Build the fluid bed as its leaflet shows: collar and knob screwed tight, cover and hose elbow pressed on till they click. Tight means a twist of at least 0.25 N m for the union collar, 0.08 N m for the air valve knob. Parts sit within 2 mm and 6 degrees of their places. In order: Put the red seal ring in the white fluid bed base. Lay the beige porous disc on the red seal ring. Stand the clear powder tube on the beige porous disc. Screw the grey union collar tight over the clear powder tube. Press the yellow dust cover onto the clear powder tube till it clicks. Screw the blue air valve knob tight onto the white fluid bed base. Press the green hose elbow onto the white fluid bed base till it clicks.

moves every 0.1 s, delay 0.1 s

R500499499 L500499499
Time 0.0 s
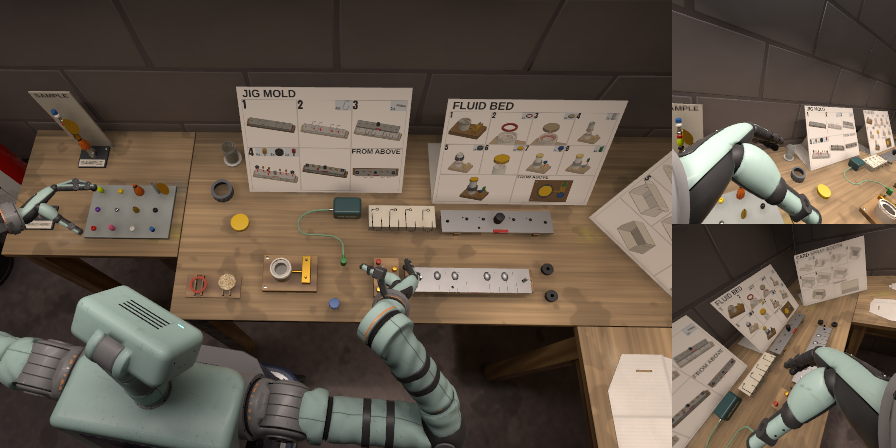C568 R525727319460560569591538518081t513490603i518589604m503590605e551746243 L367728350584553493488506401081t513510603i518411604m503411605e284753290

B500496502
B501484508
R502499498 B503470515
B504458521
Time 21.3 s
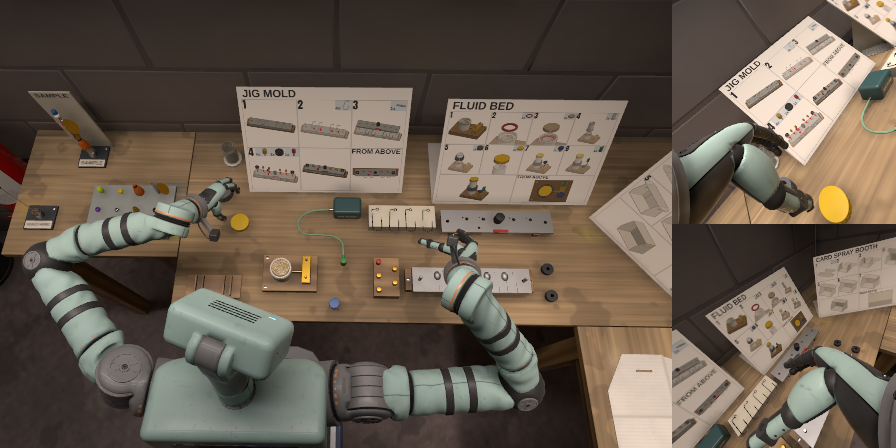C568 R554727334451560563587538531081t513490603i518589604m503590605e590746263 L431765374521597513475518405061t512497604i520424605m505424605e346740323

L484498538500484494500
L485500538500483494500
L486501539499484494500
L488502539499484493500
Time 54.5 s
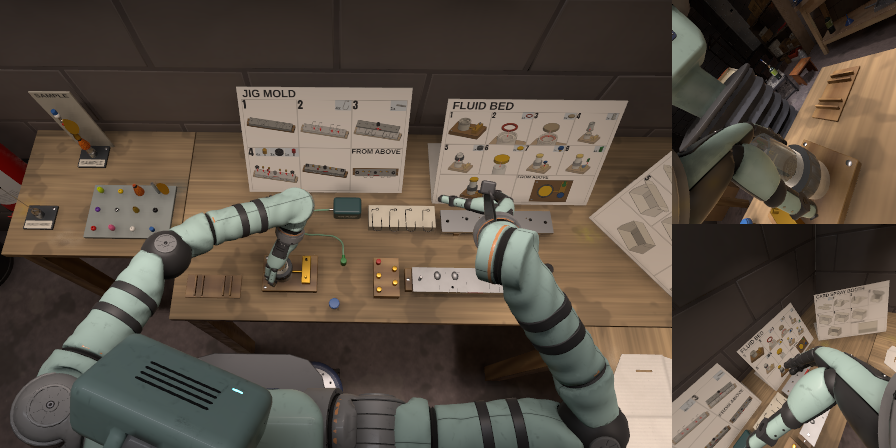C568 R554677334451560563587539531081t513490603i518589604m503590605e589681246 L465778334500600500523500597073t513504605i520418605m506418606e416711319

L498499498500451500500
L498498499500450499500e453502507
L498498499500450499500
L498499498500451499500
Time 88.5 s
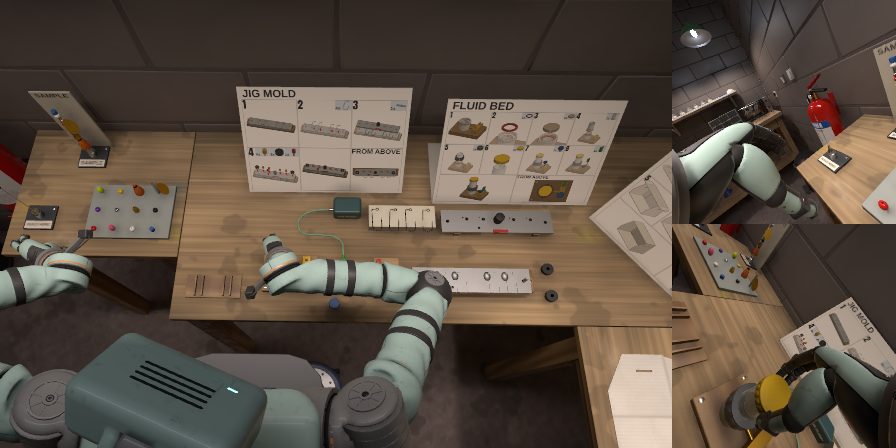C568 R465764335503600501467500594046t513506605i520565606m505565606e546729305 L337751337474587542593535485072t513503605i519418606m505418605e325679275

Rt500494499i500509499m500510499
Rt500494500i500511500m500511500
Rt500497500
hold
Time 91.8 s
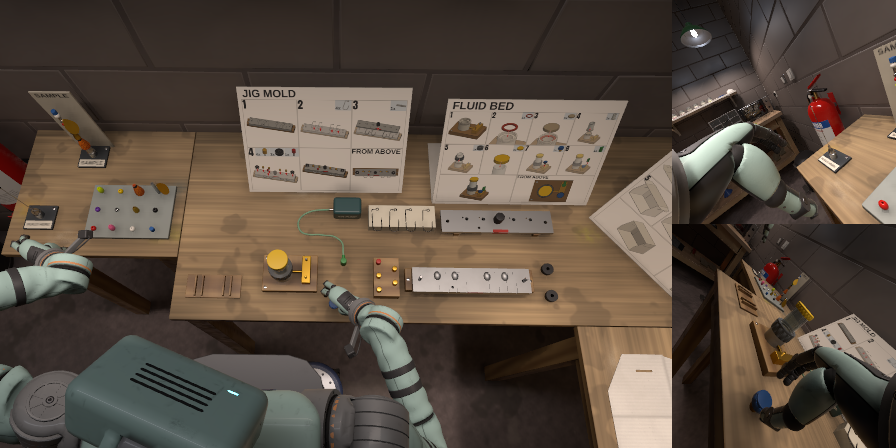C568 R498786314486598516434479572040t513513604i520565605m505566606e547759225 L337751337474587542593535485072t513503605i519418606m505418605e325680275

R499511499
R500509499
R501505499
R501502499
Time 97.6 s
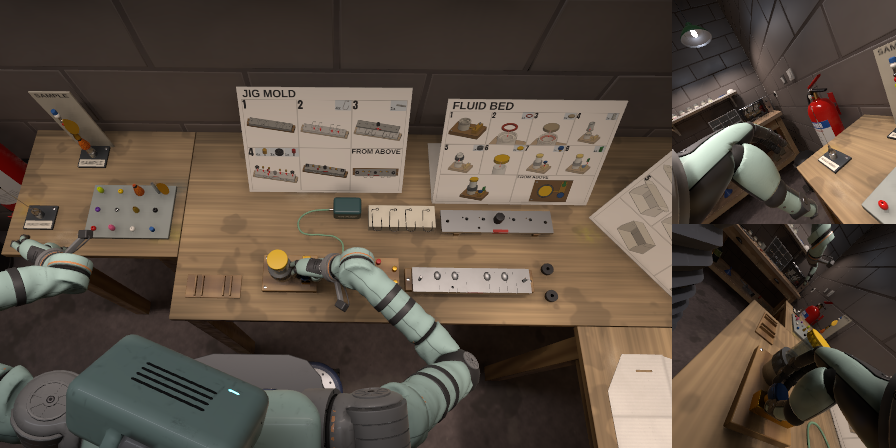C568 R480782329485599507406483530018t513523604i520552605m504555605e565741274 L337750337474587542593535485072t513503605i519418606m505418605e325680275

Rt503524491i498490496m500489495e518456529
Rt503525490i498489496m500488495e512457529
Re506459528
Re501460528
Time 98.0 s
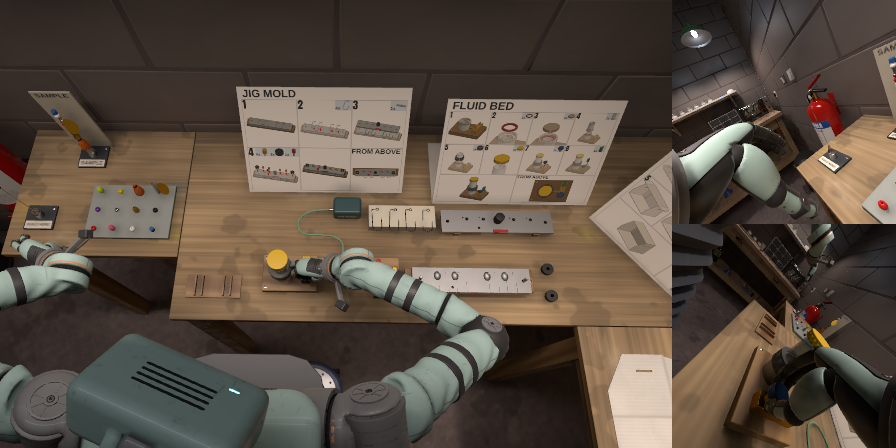C568 R480782329484599507406483530018t513523604i520552605m504555605e571722287 L337751337474587542593535485072t513503605i519418606m505418605e325680275

Re497463526
Re494466524
Re492469522
Rt502523492e490475519
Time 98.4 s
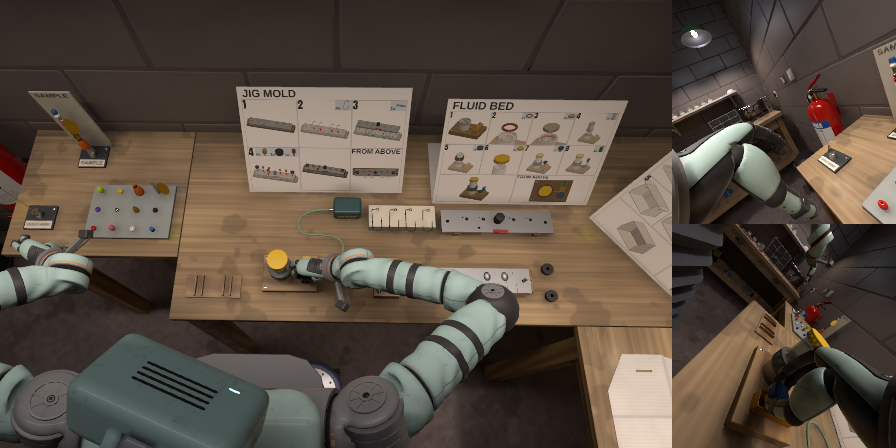C568 R480782329484598507406483530018t513523604i521552605m504555605e569707297 L337751337474587542593535485072t513503605i519418606m505418605e325680275

R498499497499510500500t502524491e502508495
R498500497499526500500e511546469
R499499497500537500500t503525491
R499499498501544500500
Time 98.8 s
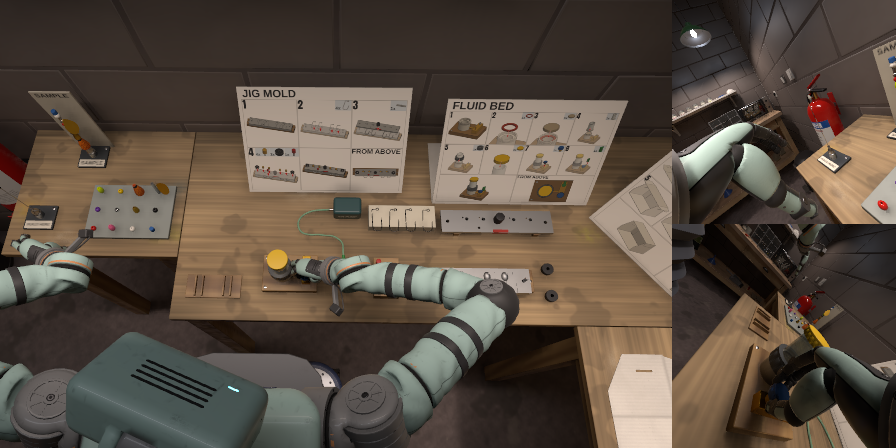C568 R480782329487599509417484553017t511523604i521552604m504555605e571720288 L337751337474587542593535485072t513503605i519418606m505418605e325680275

R499499499501547500500
R499499499501548500500
R499499499501547500500t505524491m501486494e453561474
R500499500501547500500
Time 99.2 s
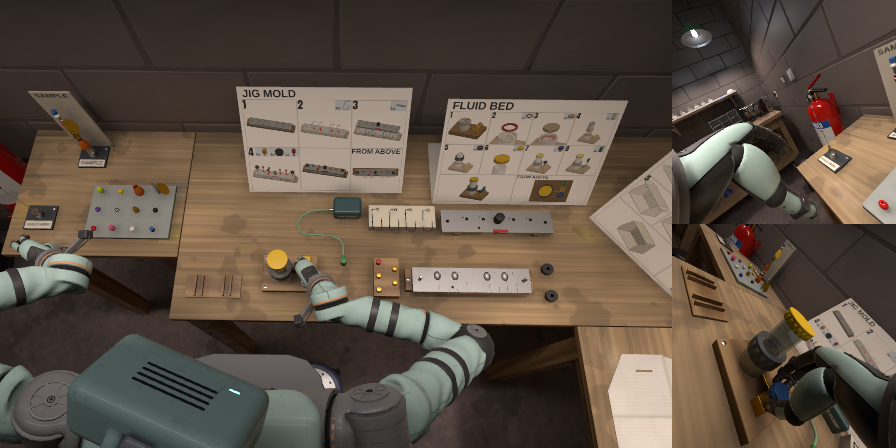C568 R480782329495599515470484594017t511524604i521553605m504556605e558747275 L337751337474587542593535486072t513503605i519418606m505418605e325680275

R500499500501547499500
R500499499501547499500
R500499499500547499500e413530470
R501499499499547499500
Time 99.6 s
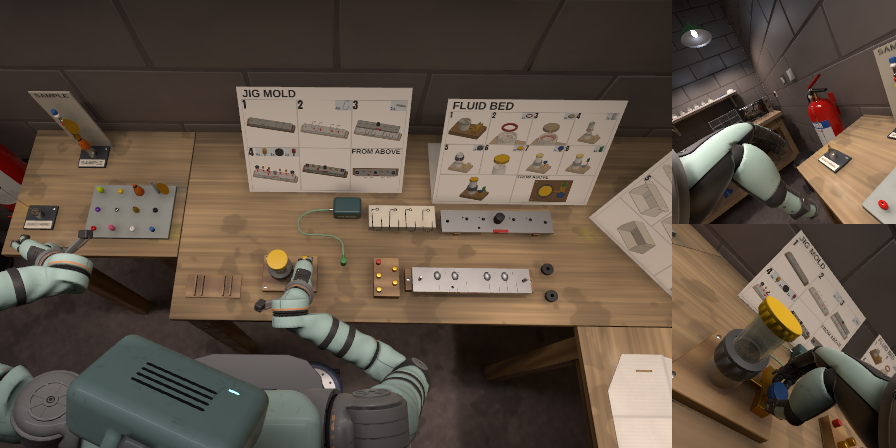C568 R480782329506599516538483591018t513524604i521553605m506555605e524766261 L337751337474587542593535486072t513503605i519418606m505418605e325680275

R501499498500540498500t503515496i498493498m499492497e430503487
R501499498500523498500t501503500i500499500m500499500
R502499497500508499500t500499500i500501500m501500500e490499501
R502498496502501498500t501498500i500501500m501501500
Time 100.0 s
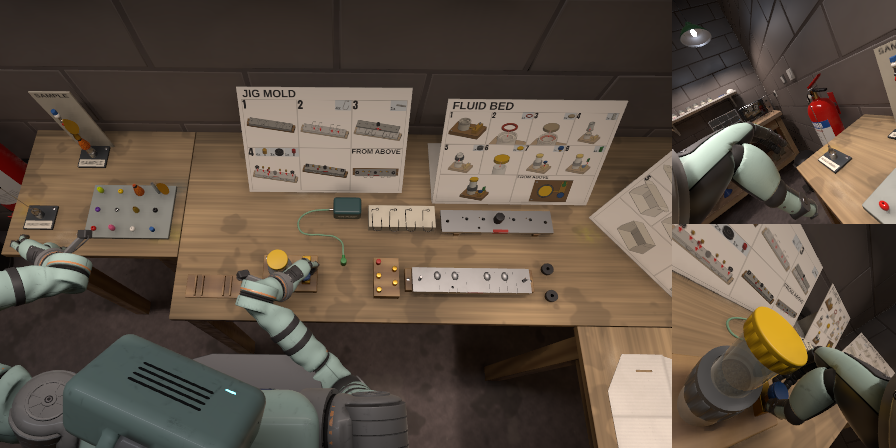C568 R480782329513599511575483564020t512523604i522554605m505557606e506767258 L336751337474587542593535485072t513503605i519418606m505418605e325680275

R501495496503496497500t501498499i500501499m500501499
R500490495502489498500t500497499i499502499m500502499
R500490495500479500500t500494500i500506500m500505499
R502494497500465500500i499507501e564492518
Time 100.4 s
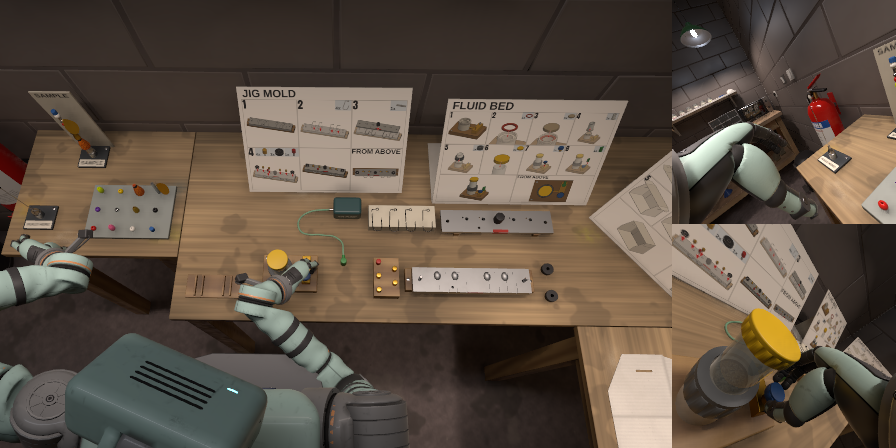C568 R479779328514598516566479572025t513520604i522557605m506559605e514767259 L337751337474587542593535485072t513503605i519418606m505418605e325680275

R504498498500455500500m500503500e588478531
R506500499499452500500i498502500e593459538
R506499499499452500500i499500500e586443539
R505499499498452501500e575431534
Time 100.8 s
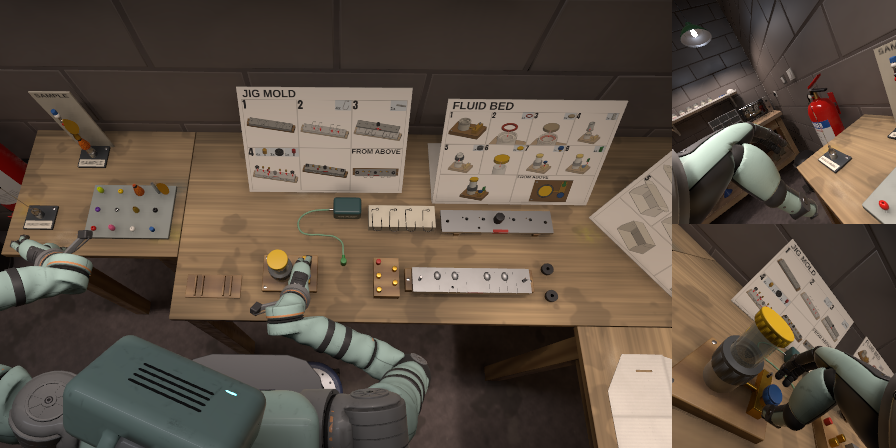C568 R480779328502597522506478597034t513516604i520563605m506563605e552751275 L337750337474587542593535485072t513503605i519418606m505418605e325680275

R503499499498451501500e560427527
R503498500499451501500
R503498500499451501500
R503497501498452501500e511427534
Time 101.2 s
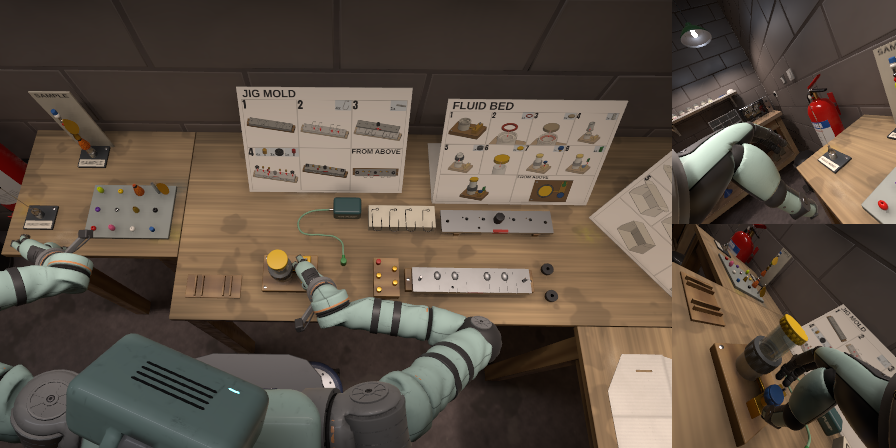C568 R480779327488598517439480576034t513516604i520563606m506563605e571722286 L337751337474587542593535485072t513503605i519418606m505418605e325680275

R502497502498453502500
R501497504499457502500
R502496507500460502500e446423558
R502496507500458500500e433438550
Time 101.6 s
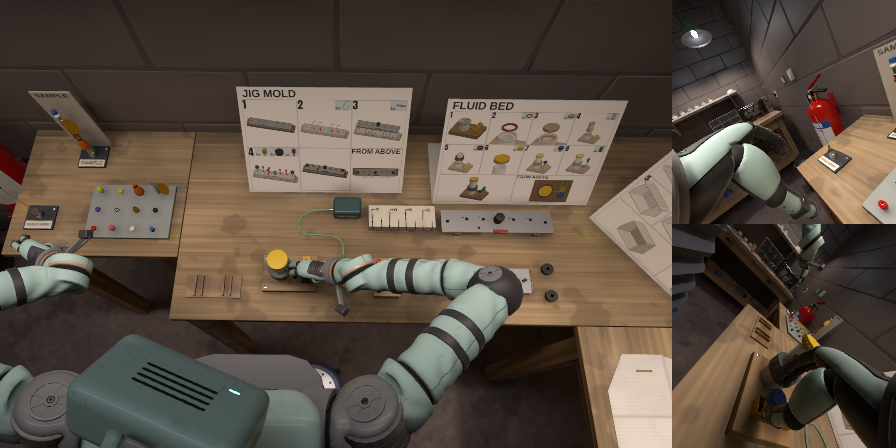C568 R480779328478597505405478521034t513516604i520563606m506563605e560689308 L337751337474587542593535486072t513503605i519418606m505418605e325679275

R502497502500453498500e432465539
R501497502500451499500e446491526
R500497502499450499500e461511517
R500499502500451498500e464519514
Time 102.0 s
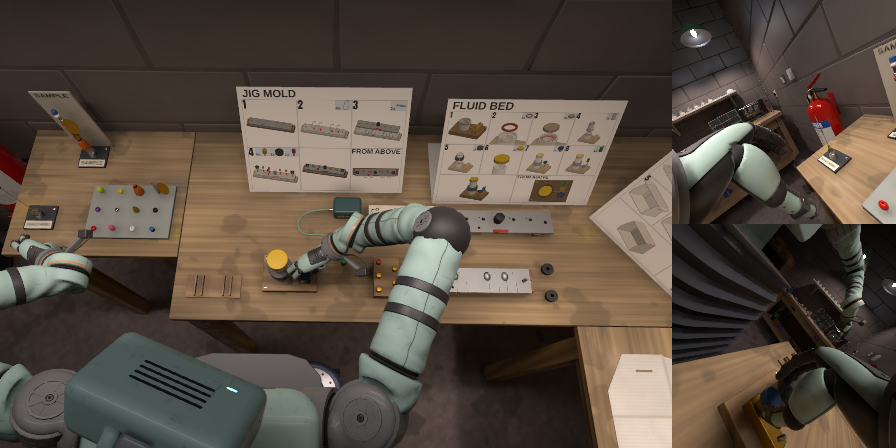C568 R481778329480598491415478453034t513516604i520563606m506563605e538683319 L336751337474587542593535485072t513503605i519418606m505418605e325679275

R499500501500452498500e461520512
R498503500500461499500
R497507499500474499500t500501500i500498500m500498500
R497508497500485500500t500507500i500492500m500493500
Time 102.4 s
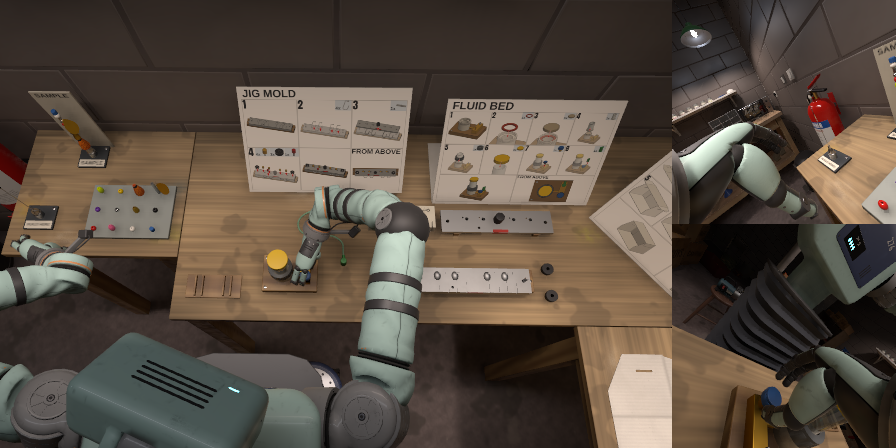C568 R481780329491598481459479411034t513516604i520562606m506563605e523689323 L337751337474587542593535485072t513503605i519418606m505418605e325679275

R498504497500493500500t500511500i500488500m500488500
R500501498t500508501i500494500m500489500
R501500498500503500500t500498500i500494500m500495500
R501500497501520500500t500505499i499496499m500499499
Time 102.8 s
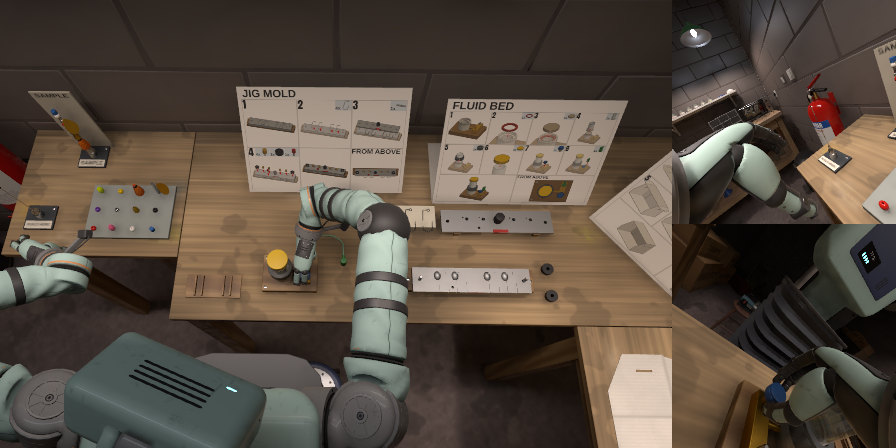C568 R480781329493598480467479408022t513519605i520554606m506553606e522691323 L337751337474587542593535485072t513503605i519418606m505418605e325679275

R501500497501540500500t501516495i499492497m499494496
R501499498500550501500t503527491i498490496m499490495
R501499498500553501500t504529489i498488495m499489495
R501498497500554501500t504529490m499488495
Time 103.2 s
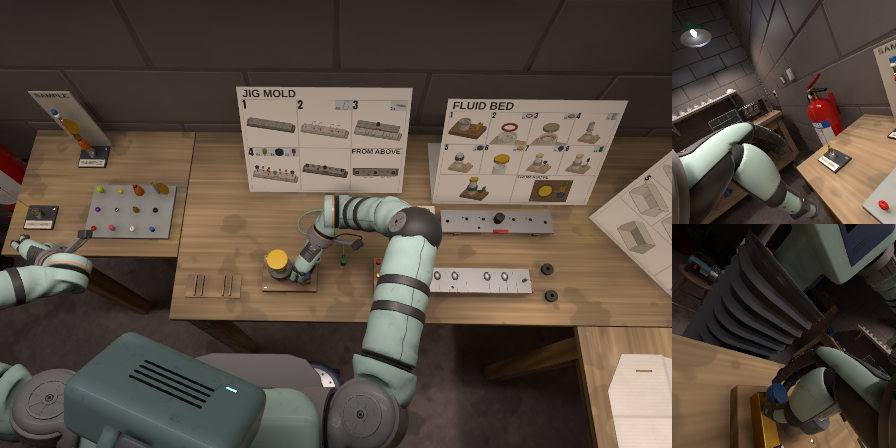C568 R480782329484598488421480442018t512521604i520551605m505552605e543689318 L337751337474587542593535485072t513503605i519418606m505418605e325679275

R500498497500554501500t504527490i498487495
R499498497500554501500m500487494
R499498497500553501500i497488496
R499499497500553501500
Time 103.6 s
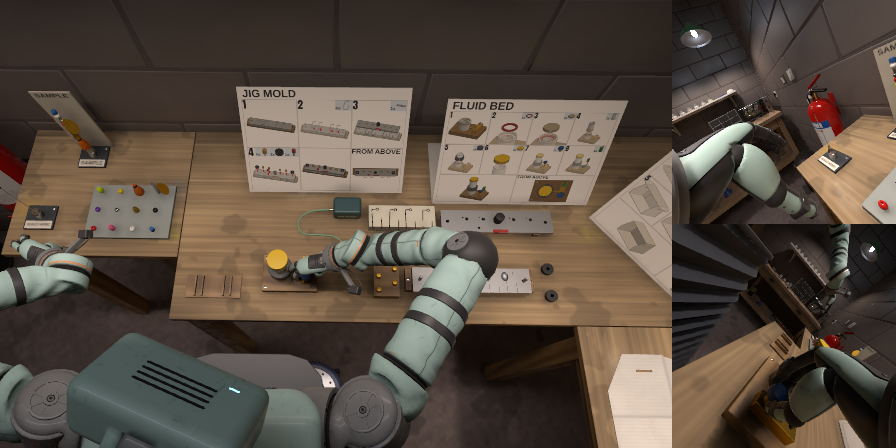C568 R480782329480598504404480518017t511521604i521550605m505553605e563696305 L337751337474587542593535485072t513503605i519418606m505418605e325679275

R500499497500553501500
R500498497500553501500e505563471
R500498498501554501500
R500498498502554500500e471569484
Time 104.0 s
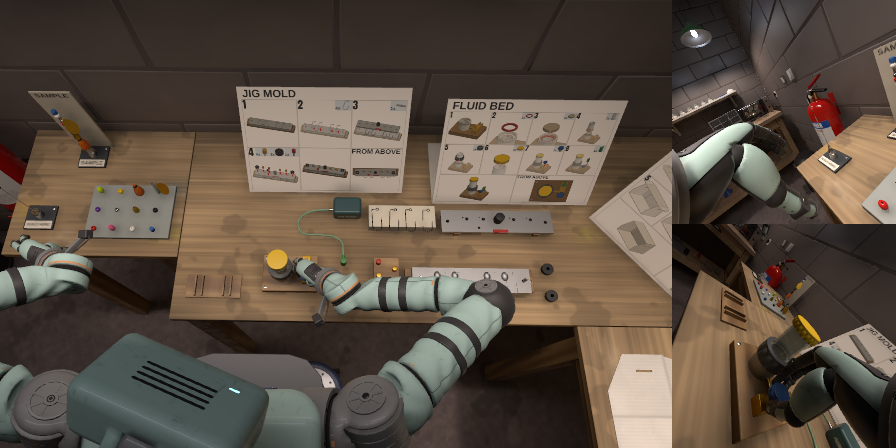C568 R480782329489598516446481582017t511523604i520551606m506554606e566722292 L337751337474587542593535486072t513503605i519418606m505418605e325680275

R500498498501554500500t506525491i497486495m499484493
R499498498501554500500
R499498498502553500500
R498498499502553499500
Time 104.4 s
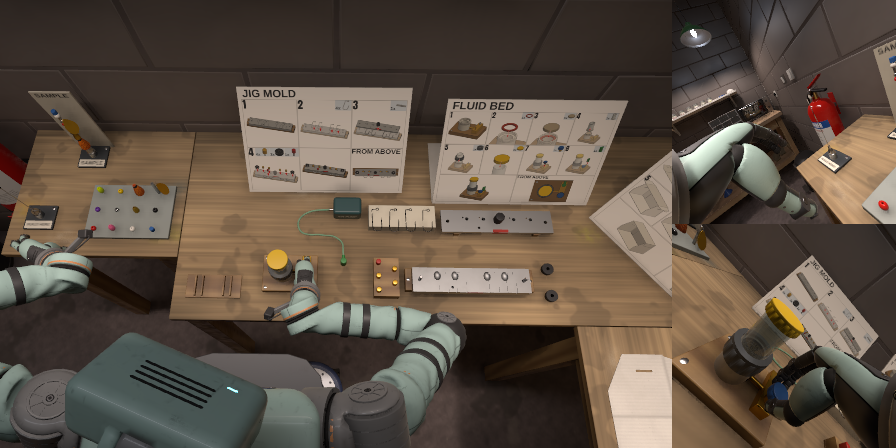C568 R480782329504598519523480595017t514523604i520552606m506554606e541755278 L337751337474587542593535485072t513503605i519418606m505418605e325679275

R499498499501553499500e393544444
R500499497500536499500
R500499496500514498500
Rt500523491i498484493
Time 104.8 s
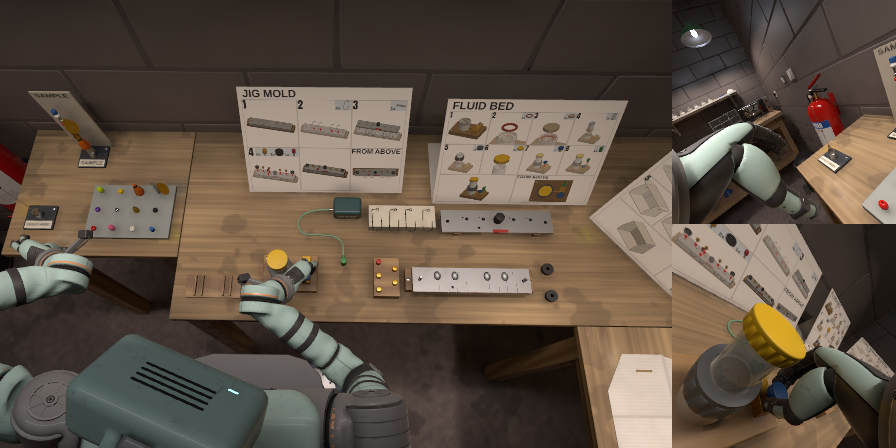C568 R480782329515598513573480565017t515524604i520553606m507555606e511767263 L336751337474587542593535485072t513503605i519418606m505418605e325680275

hold
Rt500519494i497487495m498486494
R501499497500501500500t500508498i498495499m499494498
R501498497500502500500t500499500i499500500m501500500
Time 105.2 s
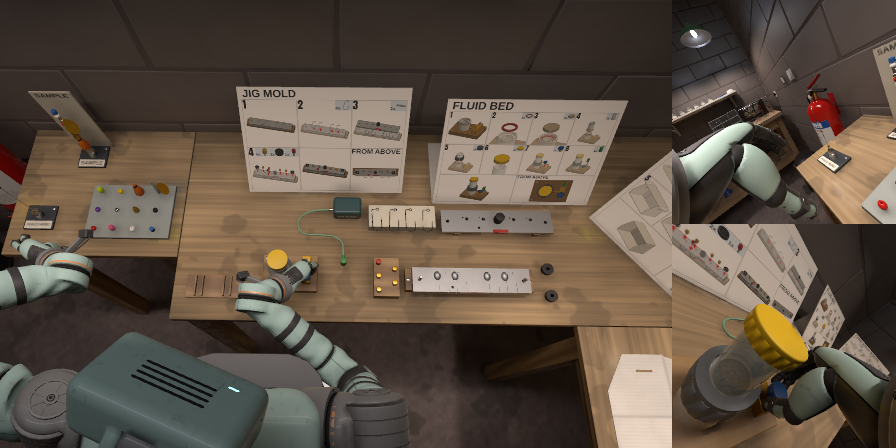C568 R480782329515598514574479564017t515524604i521553606m506554606e511767262 L337751337474587542593535485072t513503605i519418606m505418605e325680275

R500497498i499501500m501501500
R500496499500499500500t500498500i499501500m500501500
R500493498500492500500t500498500i499501500m500501499
R499489497500484500500t500496500i499503499m500503499
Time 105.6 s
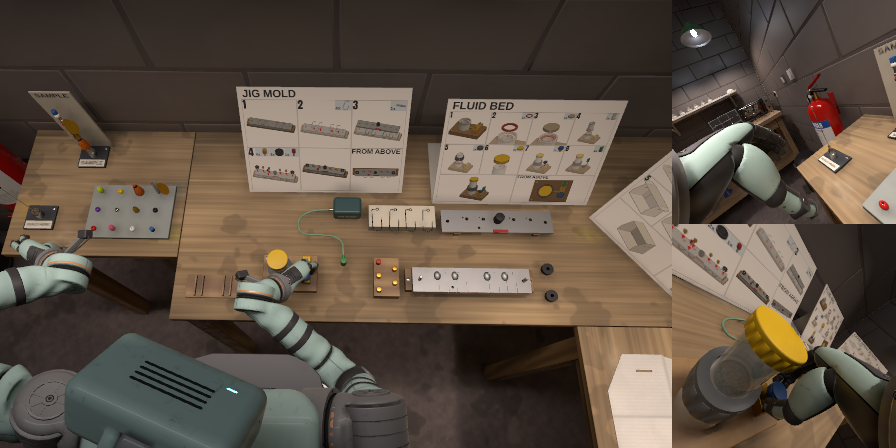C568 R480781329515598514573480565022t515522604i521556607m507558607e512767263 L337751337474587542593535485072t513503605i519418606m505418605e325680275

R500491497501471500500t499493500i499509498m499507498
R502496498501458500500t498495500i500508499m499505499e581476534
R504499498500452500500i500504500e593453546
R506499498499451500500m499500500e587434546
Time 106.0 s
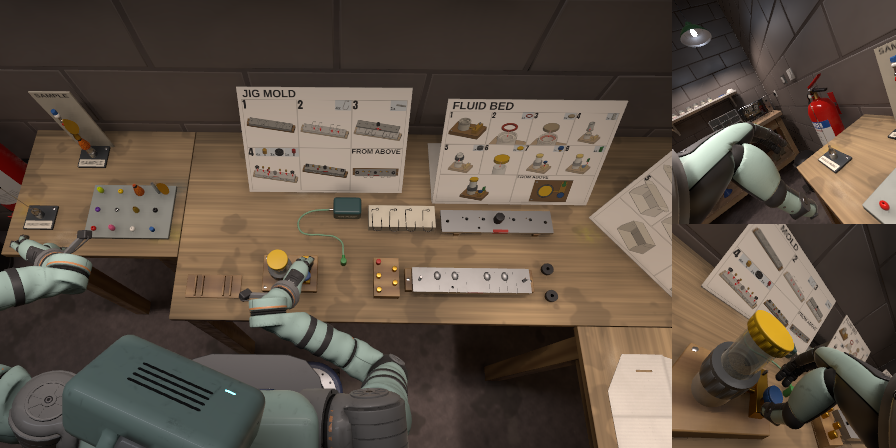C568 R479778328507597521531477592035t514516604i520564605m506564605e542756276 L336751337474587542593535485072t513503605i519418606m505418605e325680275

R506499498498450501500t499500500i500499500e574424537
R505498499498450501500i500499500m500499500e559422525
R504497500498450501500e543426516
R503498500498450501500e528431515
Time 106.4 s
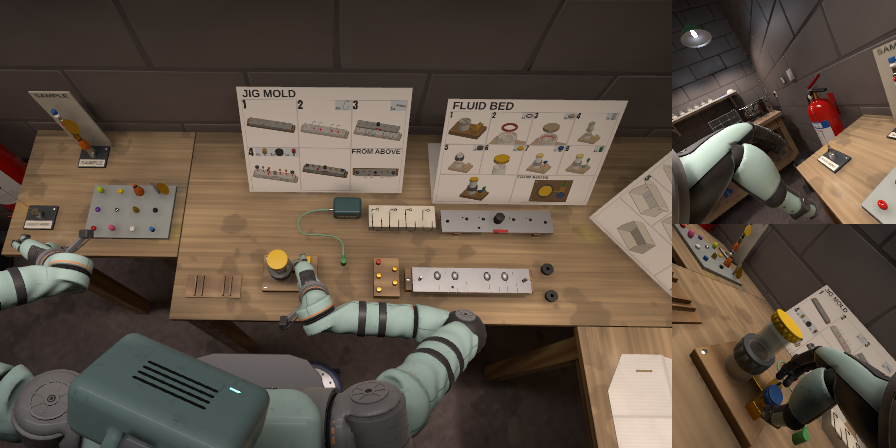C568 R480779328493598520459479589035t513516604i520563605m505563605e568724289 L337751337474587542593535485072t513503605i519418606m505418605e325679275

R503498500499449501500
R503497502499449501500
R502497504499450502500
R502496506499451502500e447431553
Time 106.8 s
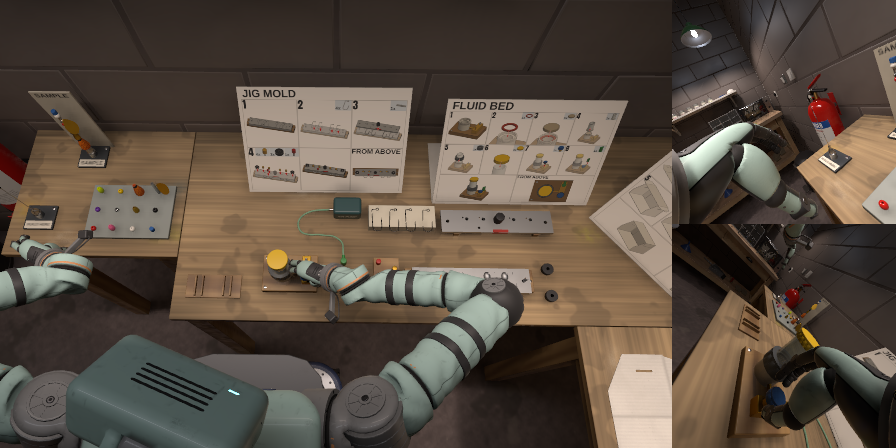C568 R480779327481598508408479535034t513516604i520563606m506563605e565695303 L337750337474587542593535486072t513503605i519418606m505418605e325680275

R503496506500451500500e438449545
R503498503499450498500e437472536
R500501502499460498500
R499507500499473499500t500501500i500498500m500498500e472511513
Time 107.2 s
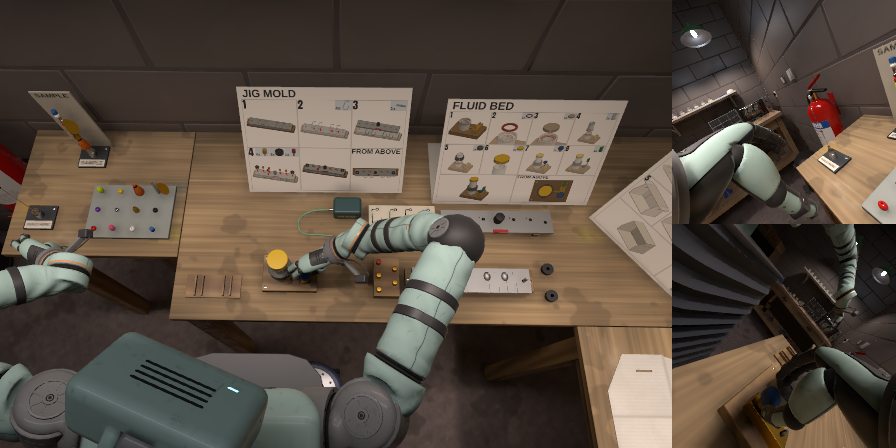C568 R481779329480598493409479465034t513516604i520563606m506563605e542682318 L337751337474587542593535485072t513503605i519418606m505418605e325680275

R499506499499485499500t500506500i500492500m500493500e486511506
R500504498500494499500t500511500i500487500m500488500
Rt500511500i500493500
R500499499500502500500t500498500i500494500
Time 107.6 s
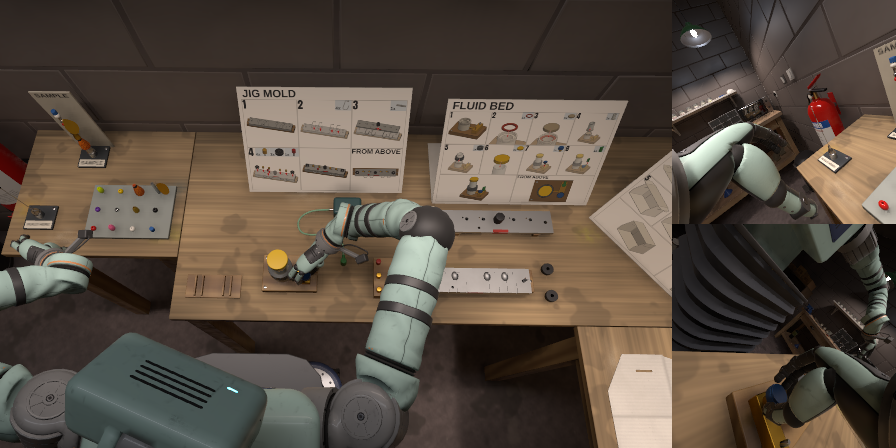C568 R481782329482598489417479448021t513521605i520554606m506555606e538685320 L337751337474587542593535485072t513503605i519418606m505418605e325680275

R500500499500518500500t501507498i499496499m499496498
R499500498500537500500t502518495i499492497m499492496
R500499498500547501500t502528490i498489495m499489494
R500499498500549501500
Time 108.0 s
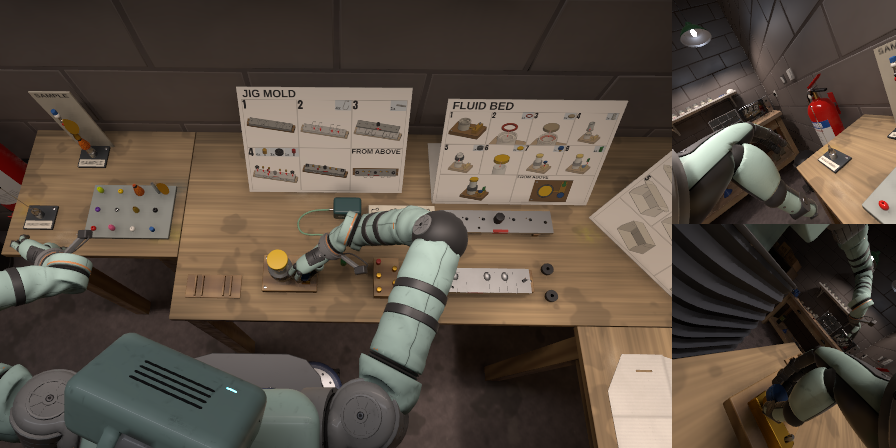C568 R480782329480598496404479482019t514520605i520550605m505552605e552687313 L337751337474587542593535485072t513503605i519418606m505418605e325680275

R499499497500548501500
R499499497500548500500e545566448
R499499498500548500500
R499499499501549500500m500488495e507570460
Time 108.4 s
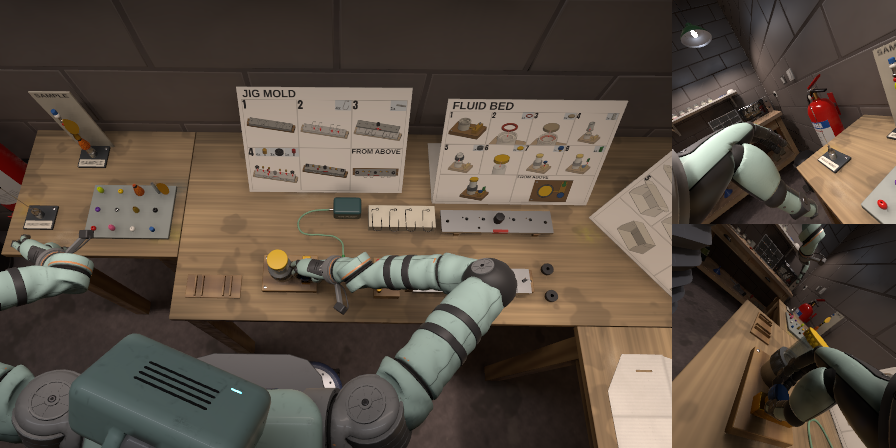C568 R480782329483598509416481552017t512523604i520551605m505554605e570711294 L337750337474587542593535485072t513503605i519418606m505418605e325679275

R499499499502549500500
R499499499502549501500e474566478
R499499500502550501500
R499499500502550500500t502523492i498488496m499486494
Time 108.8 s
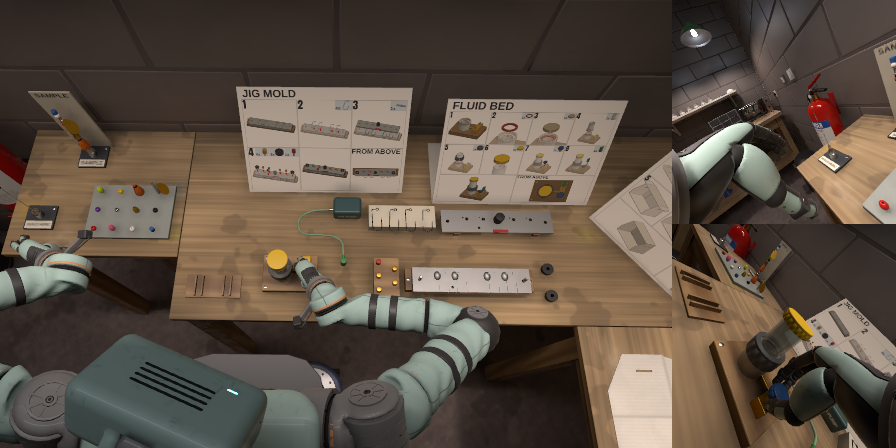C568 R480782329494598519473481594017t513524604i520552605m505555605e560740283 L337751337474587542593535485072t513503605i519418606m505418605e325680275

R499498500501549499500
R499498500501549499500e418556461
R500499500501549499500
R500499499501548499500
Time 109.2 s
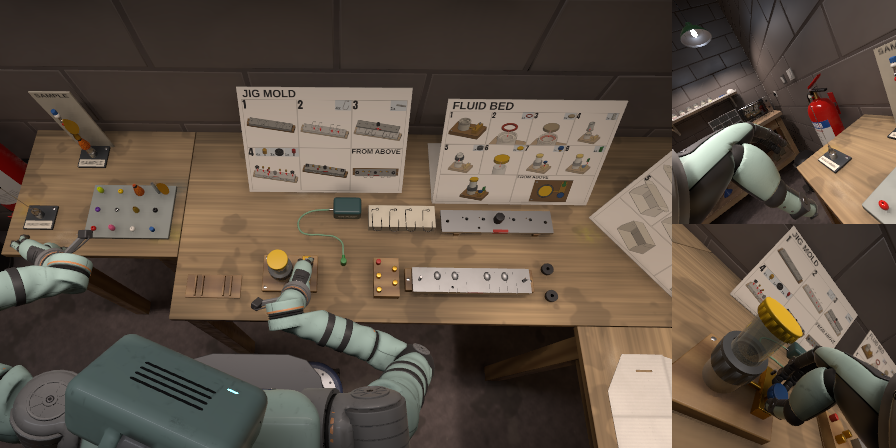C568 R480782330508598518545480587017t513523604i521551605m504554605e525765266 L337751337474587542593535486072t513503605i519418606m505418605e325680275

R501499498501532499500
R501499497501513499500
hold
hold
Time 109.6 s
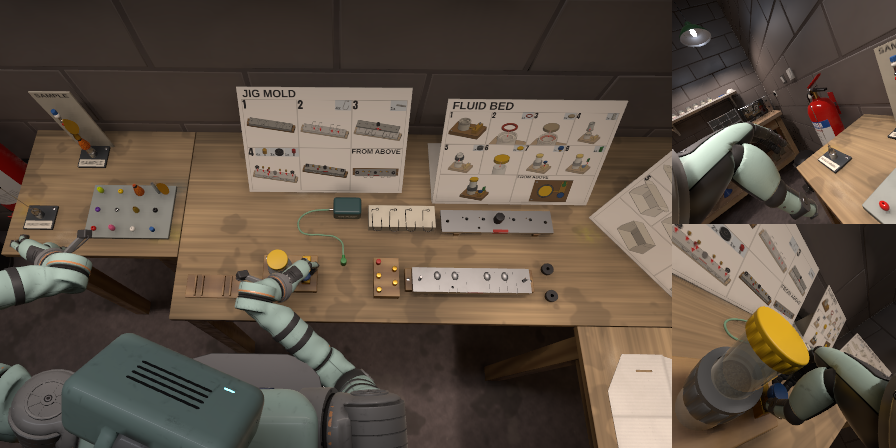C568 R480782330515598513574480564017t514524604i521552605m504555606e509767261 L336751338474587542593535485072t513503605i519418606m505418605e325680275

R501499498500501499500t500519493i497490496m500488494
Rt499509498i499496499m500495498
R501497498t499500500i501500500m500501500
R501495497501498500500t499499500i501500500m500501500
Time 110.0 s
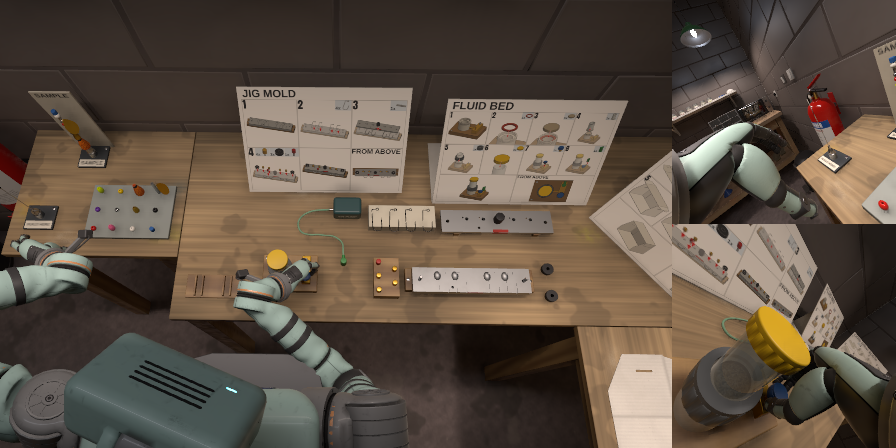C568 R480782329516598513575479563018t514523604i521553606m504555606e508767261 L337751337474587542593535485072t513503605i519418606m505418605e325680275

R500492496501491500500t499498500i500501500m500501500e515500505
R499489496500482500500t499498500i499501500m500502500
R500492498500468501500t500496500i499504499m500504500
R501497498500456501500t499494500i499508499m501506500e584475534
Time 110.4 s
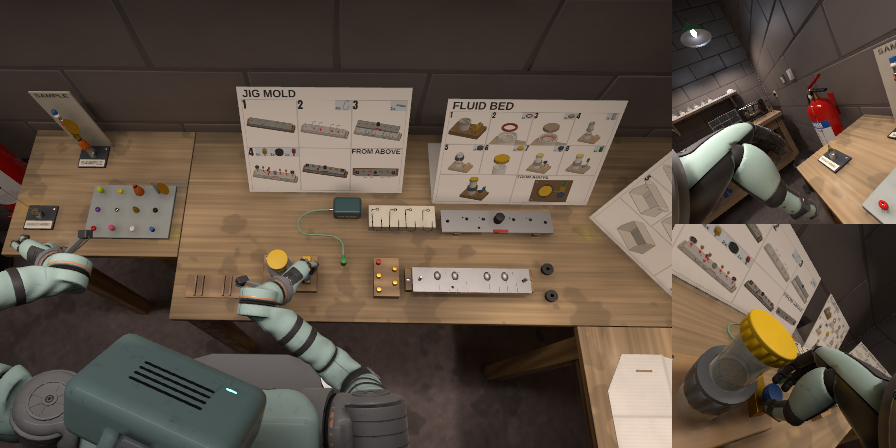C568 R479779328513598517560479577023t514521604i521555606m504557606e523765265 L337751337474587542593535485072t513503605i519418606m505418605e325680275

R503499498500451500500t499496500
R505500498499451500500
R505499499498451501500e573425536
R504498499498450501500e559421527
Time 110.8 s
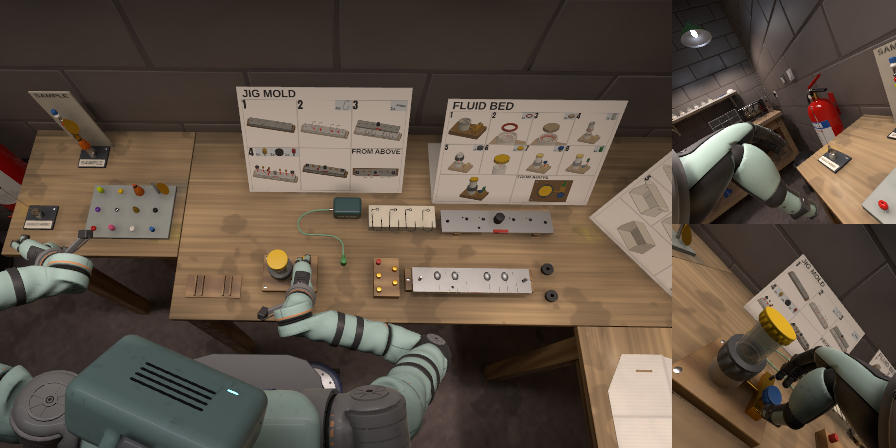C568 R480779328499598522492478597034t513516604i520562605m505563606e559741283 L337751337474587542593535485072t513503605i519418606m505418605e325680275

R503498499499449501500e543426519
R502498500499449501500
R503498501498449501500
R502497502498450502500
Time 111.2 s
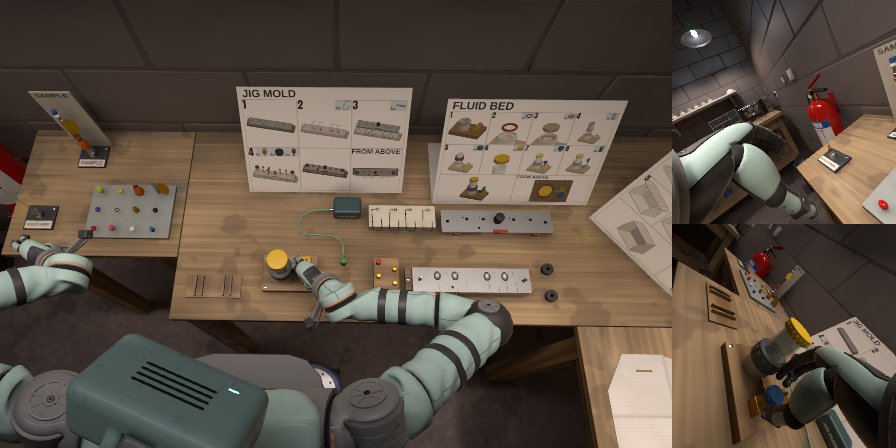C568 R481779327486598514426481565034t513516604i520563605m505563606e571711293 L337751337474587542593535486072t513503605i519418606m505418605e325680275

R501496504499452503500
R502496506500453502500e442427556
R503496506500452500500
R502498503499451498500
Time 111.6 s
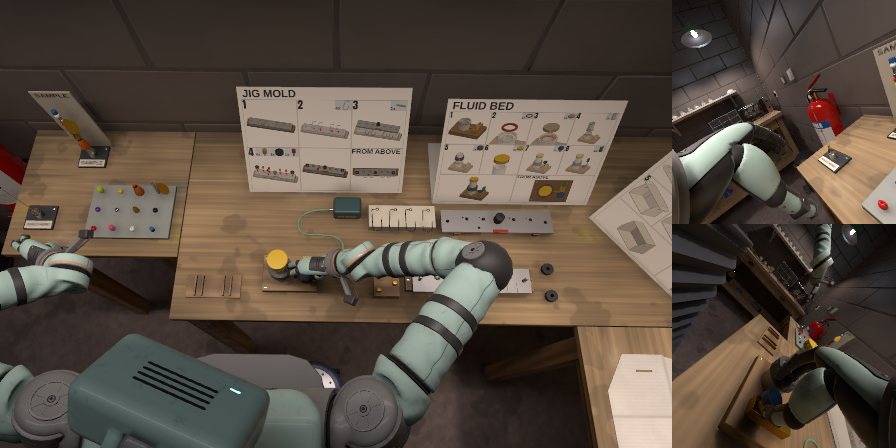C568 R481779329477597501403477499034t513516604i520563605m505563606e551683313 L337750337474587542593535485072t513503605i519418606m505418605e325679275

R501502501499461498500e455497522
R499507499499474499500t500503500i500499500m500497499
R499507499500486499500t500509500i500493500m500491499e487512506
R500503499500494499500t500512500i500489500m500488500e493507503
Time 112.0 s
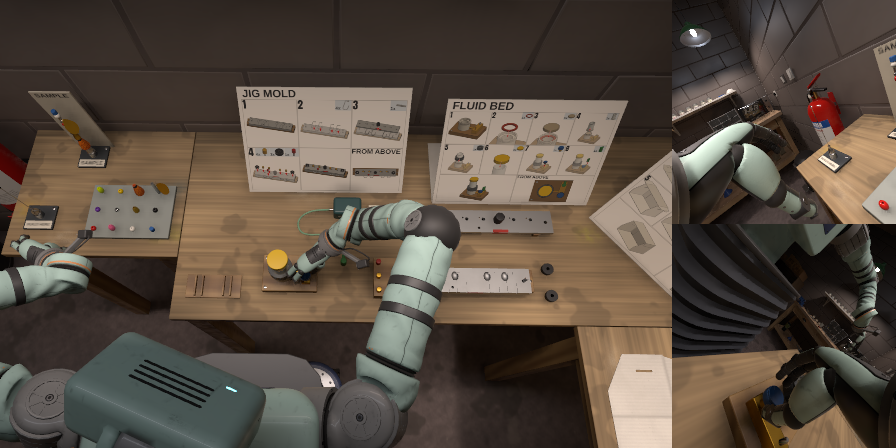C568 R481781329481598489415479452031t513518604i520562605m505561605e538684319 L337751337474587542593535485072t513503605i519418606m505418605e325680275

R500501499500499500500t500505500i500489500m500493500
R500500499500503500500t501505499i499501500m500500499
R500500498500520500500t502516495i499500499m500496497
R499500498500538500500t503525490i498495497m500491495
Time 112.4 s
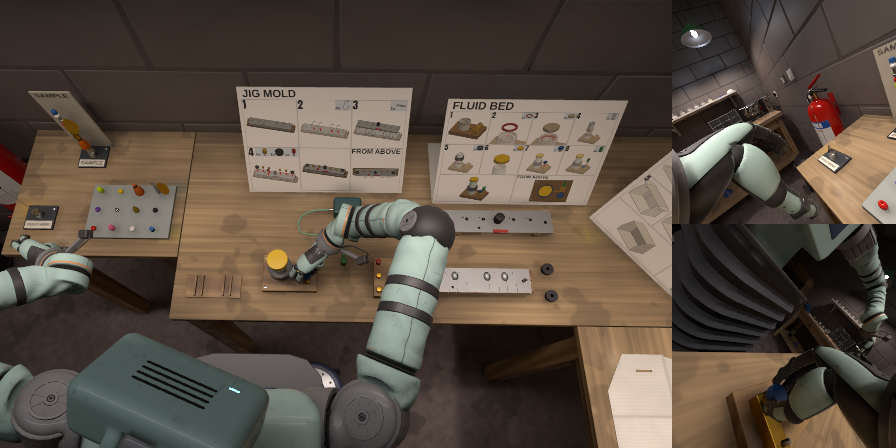C568 R481782329482598490413479455021t513521605i520555605m505556605e542685318 L337751337474587542593535485072t513503605i519418606m505418605e325679275

R499499497500547501500t502525490i499492497
R498499496500549501500t501527490i499490497m499488496
R497499496500548500500t500526490
R497499497500548500500m500488495e543572446
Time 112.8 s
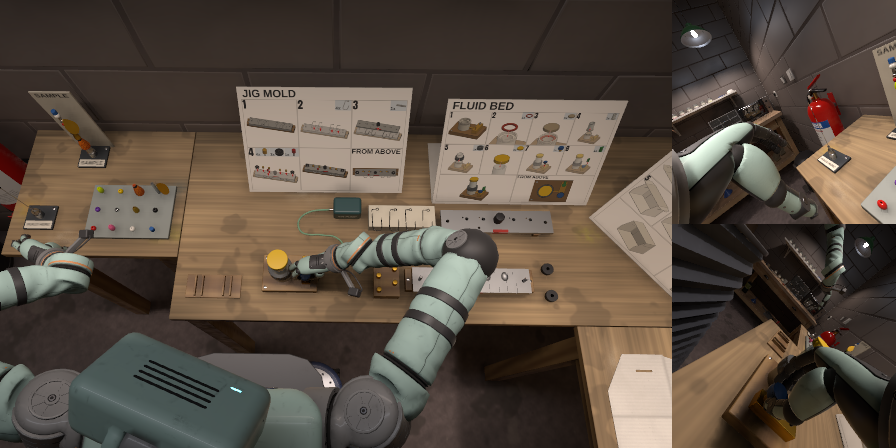C568 R480782329480598504405479521018t514523604i520553604m505554605e564698303 L337750337474587542593535485072t513503605i519418606m505418605e325679275

R498499498500548500500i499493498
R499499499501549500500
R499499500502550501500
R499499500502550501500e470567477
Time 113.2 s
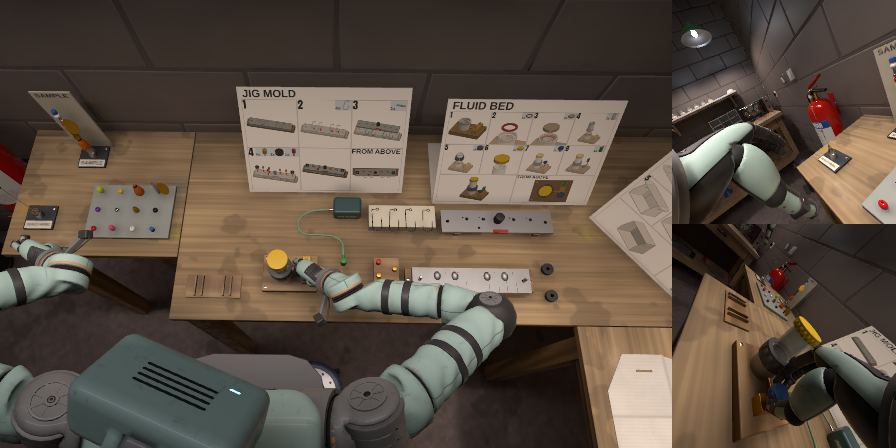C568 R480782329489598515443481580017t512524604i520553604m506556605e568728286 L337750337474587542593535486072t513503605i519418606m505418605e325680275

R499499500502549500500
R499499501501549499500
R499498501501549499500
R500498500501549499500
